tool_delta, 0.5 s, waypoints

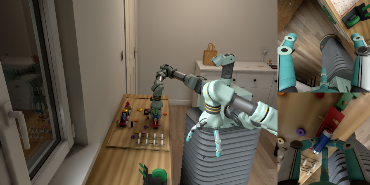R 134 834 1493, 0 100 0, 100 0 -7, 22, tips 0 -23 147, 12 12 144, -12 12 144. L 296 566 794, 0 100 0, -96 0 29, 142, tips 0 82 147, 71 -41 147, -71 -41 147. Base. Camera 1697, 0 39 92, 100 0 0

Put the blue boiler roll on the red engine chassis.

R500500509500500500485t500513494i494492496m507492496 L500499500500500501500 B500500500
